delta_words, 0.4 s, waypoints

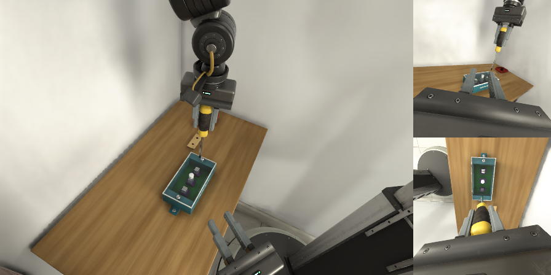R 28 363 383, -1 100 0, -99 -1 17, 29. L 70 431 168, -48 0 88, 88 0 48, 28. Camera 1326, 7 73 68, 100 -10 0

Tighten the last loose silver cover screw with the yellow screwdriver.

R right 11 down 6 away 18 ccw 22 tipright 1 close 29 L right 0
